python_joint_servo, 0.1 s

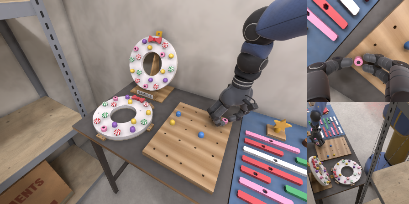R joints 99 28 -125 84 -59 10 21, 870 -219 825, 1 0 -100, -58 82 0, 24, tips 0 -24 158, 15 23 160, -15 23 160. Torso joints 728. Base. Camera 366 -138 1263, 70 34 -62, 43 -90 -1
arm.servo_j([1.726, 0.486, -2.190, 1.461, -1.032, 0.182, 0.369])
arm.gripper.move(0.024)
arm.move_thumb(0.000, -0.024, 0.158)
arm.move_index(0.015, 0.023, 0.160)
arm.move_middle(-0.015, 0.023, 0.160)
torso.move(0.728)
base.move(0.000, 0.000, 0.000)

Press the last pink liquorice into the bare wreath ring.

arm.servo_j([1.727, 0.487, -2.189, 1.462, -1.032, 0.182, 0.370])
arm.gripper.move(0.022)
arm.move_thumb(0.000, -0.022, 0.158)
arm.move_index(0.015, 0.021, 0.160)
arm.move_middle(-0.015, 0.021, 0.160)
